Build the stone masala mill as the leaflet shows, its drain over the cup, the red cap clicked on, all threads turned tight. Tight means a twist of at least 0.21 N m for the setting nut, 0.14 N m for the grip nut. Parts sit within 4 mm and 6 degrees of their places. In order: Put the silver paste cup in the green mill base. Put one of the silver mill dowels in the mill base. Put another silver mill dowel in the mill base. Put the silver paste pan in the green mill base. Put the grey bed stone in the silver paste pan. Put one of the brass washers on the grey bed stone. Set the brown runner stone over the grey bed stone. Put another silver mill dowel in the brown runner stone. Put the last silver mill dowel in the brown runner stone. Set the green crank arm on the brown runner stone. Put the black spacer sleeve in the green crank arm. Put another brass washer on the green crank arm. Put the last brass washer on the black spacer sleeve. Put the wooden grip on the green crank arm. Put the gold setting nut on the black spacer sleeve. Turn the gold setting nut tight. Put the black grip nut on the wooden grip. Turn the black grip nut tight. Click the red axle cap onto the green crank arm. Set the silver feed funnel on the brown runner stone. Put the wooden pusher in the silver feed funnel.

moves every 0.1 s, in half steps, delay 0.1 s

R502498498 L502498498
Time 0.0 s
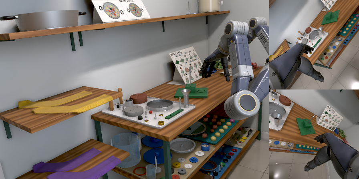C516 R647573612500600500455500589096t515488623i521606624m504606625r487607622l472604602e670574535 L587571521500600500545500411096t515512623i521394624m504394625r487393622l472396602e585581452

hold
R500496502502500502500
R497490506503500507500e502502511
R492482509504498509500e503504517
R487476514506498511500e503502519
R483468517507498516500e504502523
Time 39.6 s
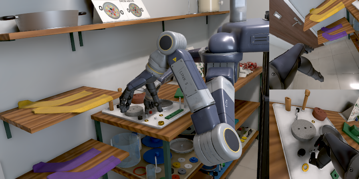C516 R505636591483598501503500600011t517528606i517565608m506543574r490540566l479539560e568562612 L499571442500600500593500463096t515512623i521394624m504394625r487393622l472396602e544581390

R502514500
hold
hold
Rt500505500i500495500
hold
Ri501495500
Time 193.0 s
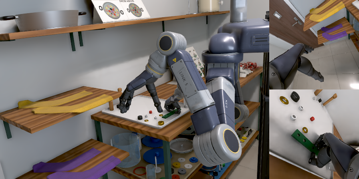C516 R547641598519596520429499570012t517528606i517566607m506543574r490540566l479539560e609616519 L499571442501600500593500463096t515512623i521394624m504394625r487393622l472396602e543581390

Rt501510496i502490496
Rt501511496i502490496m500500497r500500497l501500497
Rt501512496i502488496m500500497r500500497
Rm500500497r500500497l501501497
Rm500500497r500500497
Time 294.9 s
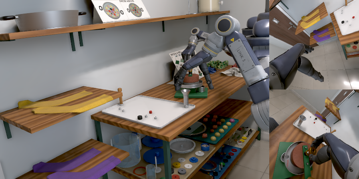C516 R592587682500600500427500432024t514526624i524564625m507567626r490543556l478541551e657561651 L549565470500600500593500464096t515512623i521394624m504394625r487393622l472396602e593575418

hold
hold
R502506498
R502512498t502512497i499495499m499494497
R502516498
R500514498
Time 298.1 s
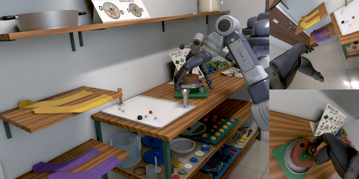C516 R592593682500600500458500591033t515523624i525570626m506572626r490543556l478541551e668581642 L549565470500600500593500464096t515512623i521394624m504394625r487393622l472396602e594575418

R500498498500400502500t500496500r500499503l500499503
R500498500500402502500i499503500r500498506l501498506
R502498500500402502500r500499504l500499504
R504496501500400502500l500500503
R502496500500400502500r500500502l500500502e488470522
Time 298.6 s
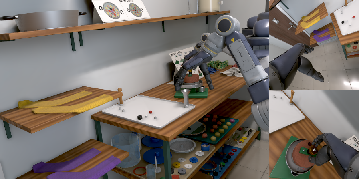C516 R592593682501600499404501529040t515519624i524575626m506574626r490540562l478540557e675578641 L549565470500600500593500464096t515512623i521394624m504394625r487393622l472396602e594575418

R500498500499402504500r500500502
R502498500500404502500r500500502
R502498500502404502500t500504501i500495500m500495500r500500502l501500502
R500498498502402502500i500494500m500494500r500500502e429440532
R500498498500408500500t500505500i500494500m500494500
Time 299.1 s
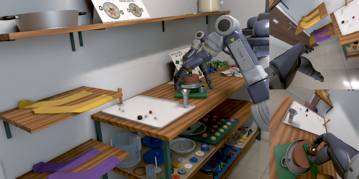C516 R592593682500600500425500434032t515523625i524570626m506569626r490540566l479539560e661566650 L549565470500600500593500464096t515512623i521394624m504394625r487393622l472396602e593575418

R502496498500444500500t500506500i500494500m500494500
R502498498t500506500i500494500m500494500
Rt500500499i500494500m500499500
R504500499500510500500t500505498i500498499m500497498
R502500500500544500500t501512497i499496498m500493497r500500498l500500498
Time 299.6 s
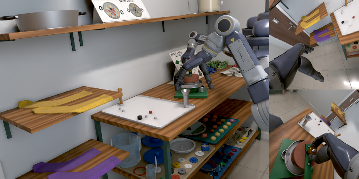C516 R592593682500600499435499424026t514524624i524565626m506567626r490540566l479539560e655561651 L549565470500600500593500464096t515512623i521394624m504394625r487393622l472396602e594575418

R502500500500578498500t502518496i499493498m500491497r500500497e568544482
R504498499500594500500i499492498r500500497l501500497
R504498499502596500500t502514497i499493498r500500497
R502500500502596500500t503515496i498492497m499489496r500500497l501500498
R502500500500596500500t503517495i498491497r500500497l500500498
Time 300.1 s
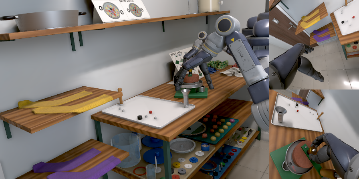C516 R592593682500600500400500497024t514527624i524565625m506567626r490540562l479540556e672575644 L549565470500600500593500464096t515512623i521394624m504394625r487393622l472396602e594575418

R502500498500598500500r500500497l500500498e531526477
R502500498500598500500l500500498
R504498499500596500500r500501497l500501498
R504498499500596500500
R504498499500596498500t502516496l500501498e461496513
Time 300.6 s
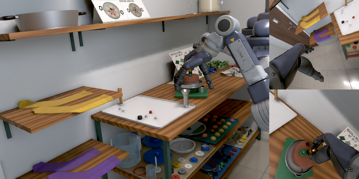C516 R592593682499600500445500583023t515528624i524566625m506567626r490541557l479541553e674580641 L549565470501600500593500464096t515512623i521394624m504394625r487393622l472396602e593575418

R504498499500598498500
R504498499500598498500i498489497r499501499
R504498499500590498500e427482519
R504498499500556498500
R504498499500520500500t500514496i498491498m500491497r500502499l500501499
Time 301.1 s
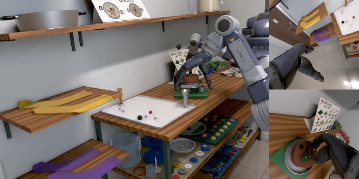C516 R592593682500600501511499599023t516527624i524565625m506566626r490542557l478541552e659577645 L548565470501600500593499464096t515512623i521394624m504394625r487393622l472396602e594575418

Rt500516495i498490497
Rt500517495m500491496
Rt500513497i498492498m500493497
Rt500504499i499498499m500498499
R502500498498492500500t500499500i500501500m500501500r500499500
R502500498498458500500t500498500i500502500m500502500
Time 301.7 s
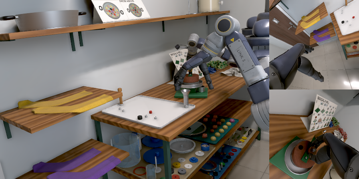C516 R592593682500600501512499599025t516526624i524566626m506567626r490543556l478542551e659577645 L549565470500600500593500464096t515512623i521394624m504394625r487393622l472396602e594575418

R502500498500420500500t500497500i500503500m500503500e563508489
R502500498500404500500t500496500i500504500m500504500
R500500498500402500500t499494500i500507500m500507500r500498503l500500503
R498498498500402502500t499496500m500505500r500498506l501498505e547500486
R500498500500402502500i500503500r500499505l501497504
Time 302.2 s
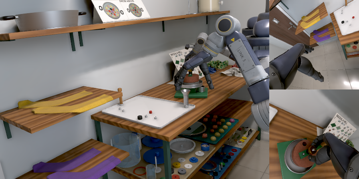C516 R592594682501600500433501574040t516520625i524575626m506574626r490541559l478541554e675579641 L549565470500600500593500464096t515512623i521394624m504394625r487393622l472396602e593575418

R502496500499402504500l500498504
R500498498499402504500i499499500r500500502l500500503
R500498500500404502500r500500502
R500498500500404502500r500500502l501500502
R500498500500402502500r500500502e453454532
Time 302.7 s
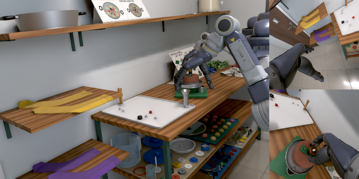C516 R592593682501600500400501501040t515519624i523574626m506575626r490540563l478540558e672574645 L549565470500600500593500464096t515512623i521394624m504394625r487393622l472396602e593575418

R502498500500402502500t500505500i500495500m500495500r500500503
R502498498500404500500i500494500m500494500
R500498498500410500500t500505500i500494500m500494500
R500496498500446502500t499504500i500494500m500494500
Rt499504500i500494500m500494500
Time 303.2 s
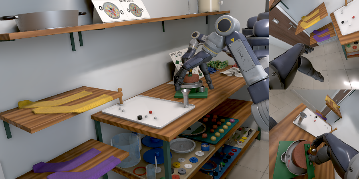C516 R591593682500600499436499423028t516524625i523567626m506567626r490540566l479539559e655561651 L549565470500600500593500464096t515512623i521394624m504394625r487393622l472396602e594575418

Rt499500500i500494500m500494500
R504500499502508498500t500504499i500497499m500498499
R502500500500542498500t501511497i499495498m500495497r500500498l500500499e540520493
R504500501500578500500t502518495i499493497m500493496r500500497l500500497
R504500499500594500500t502519495i499491497m500492496r500500497
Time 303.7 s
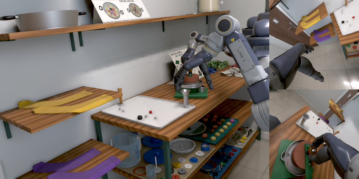C516 R591593682500600500416500446024t515526624i524565625m506565625r490540564l479539558e663566649 L549565470501600500593500464096t515512623i521394624m504394625r487393622l472396602e594575418

R504498499500596500500r500500497l501501497
R502498498500596500500t503517496m500491497r500500497e558540470
R502498498502598500500t504516496r500500497l501501498
R502498498502598500500r500500497l500500498
R502498498500596500500
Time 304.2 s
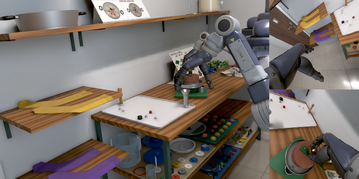C516 R592593682500600500403500525024t514527624i525565625m506566625r490540560l479540554e677577642 L549565470500600500593500464096t515512623i521394624m504394625r487393622l472396602e593575418

R502498498500596500500m500490496r500501497l500500498
R502498498500598498500e479500506
R503498496500598498500
R503498496502598498500i498490497r499501499l500501499
R503498496502598498500e429488522
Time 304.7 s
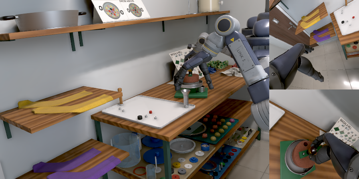C516 R592593683500600500461500592024t515527624i525565625m507566625r490541557l479540552e669578643 L549565470500600500593500464096t515512623i521394624m504394625r487393622l472396602e594575418

R502498498500590498500t502512497i498492498m499493498
R503498496500556498500t501504499i499497499m500498499r501500500
R503498496500512498500t500499500i500501500m500501500l500499501
R502498498500462500500t500498500i500502500m500502500e531500496
R502500498498422500500t500497500i500503500m500503500
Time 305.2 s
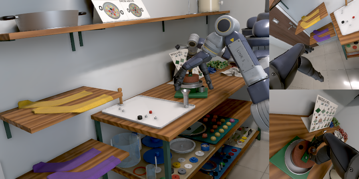C516 R592593682500600500499500600027t516525624i525567626m506567626r491542557l478541552e663576645 L549565470501600500593500464096t515512623i521394624m504394625r487393622l472396602e594575418

R502500498500406500500t500496500i500504500m500504500
R500498498500402500500t499495500i500507500m500507500r499499502l501499502e564506483
R500498498500402500500m500505500r499499506l501498503
R502498500500402502500i499503500l500499505
R502498500499404504500
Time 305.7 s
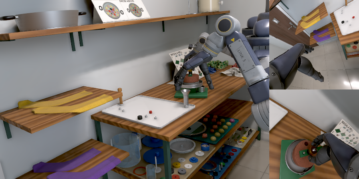C516 R592594682501600500420501561040t515519624i524575626m506575626r490541562l479539556e677577641 L549565470500600500593500464096t515512623i521394624m504394625r487393622l472396602e593575418

R502498500500404502500r500500502l500501503
R502498500500402502500r500500502l501500502e482472521
R502498500500402502500r500500502
R502498500500404502500r500500502
R500498500500404502500t500504500i500495500m500495500l500500501
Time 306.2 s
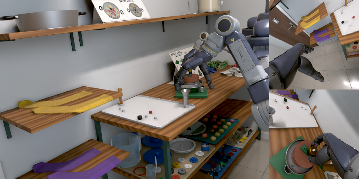C516 R592594682500600499404500473041t515519624i524575626m506575626r490541565l479539559e670570647 L549565470500600500593500464096t515512623i521394624m504394625r487393622l472396602e593575418

R500498498502404502500t500505500i500494500m500494500
R500498498502410502500i500494500m500494500e424440525
R502498498500444500500t500504500i500494500m500494500
Rt500499500i500494500m500494500
Ri500494500m500494500
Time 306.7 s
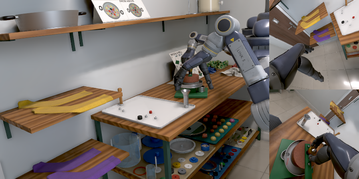C516 R591593682500600499437499422027t515523624i524566626m506566626r490541566l479539560e656559652 L549565470500600500593500464096t515512623i521394624m504394625r487393622l472396602e594575418

R504498501502508500500t500504499i500498499m500498499
R504500501500542498500t501511498i499495498m500496497r500500498l500500498
R504500501500580498500t501517496i499493497m500492496r500500497l501500497
R504500501500596500500t502517496i498491497m500491496r500500497
R504498501502598502500r500500497l501501497e573548469
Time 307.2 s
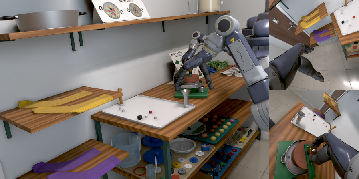C516 R591594682501600500408501461024t514526624i524564625m507565625r490541563l479539557e667568648 L549565470500600500593500464096t515512623i521394624m504394625r487393622l472396602e594575418

R502498498502598500500t503515497r500500497
R502498498500598500500r500500497l500500498
R504498499500598502500r500500497l500500498
R504498499500598500500e519514487
R502498498500598500500i499490497m499490496r500501497l500501498
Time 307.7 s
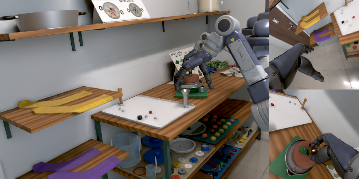C516 R591593682500600499409500542024t515526624i524565625m507566625r490540559l479540554e678576642 L549565470501600500593500464096t515512623i521394624m504394625r487393622l472396602e594575418

R502498498502598500500
R503498496502598500500
R503498496500598498500r500501499l500501499e445490521
R502498498500598498500
R502498498502590498500
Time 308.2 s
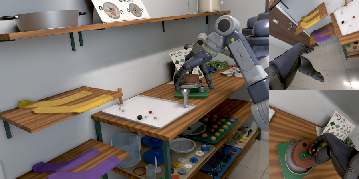C516 R592594683500600499478501598024t516526624i524565625m506565625r490542557l478541552e666575645 L549565470500600500593500464096t515512623i521394624m504394625r487393622l472396602e593575418

R503498496502556498500
hold
R503498496500504500500
hold
Rt500514496m500491497r499501499
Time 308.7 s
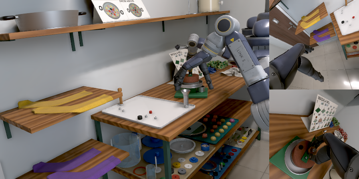C516 R592594683500600500513500599024t516526624i524565625m506565625r490543556l478541551e660575646 L549565470500600500593500464096t515512623i521394624m504394625r487393622l472396602e594575418

Rt500511497i498492498m500493498
Rt500504499i499497499m500498499r501500500
R502498498500492500500t500499500i500501500m500501500r501499500e506492503
R502500498500458500500t500498500i500502500m500502500e539498497
R502500498500422500500t500497500i500503500m500503500
R503500496500406500500t500496500i500504500m500504500
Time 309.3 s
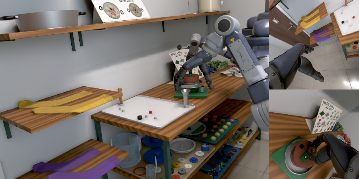C516 R592594682500600500482500598029t516524624i524568625m506568626r491542556l478541551e668575645 L549565470500600500593500464096t515512623i521394624m504394625r487393622l472396602e594575418

R500498498500402502500t500495500i500506500m500507500r500498503l500499501e564506481
R500498500500402502500m500505500r499499506l501498505
R502498500500404502500r499499505l501498505
R502498500500404502500t499500500l500499502
R502498500500402502500r500501503l500500502
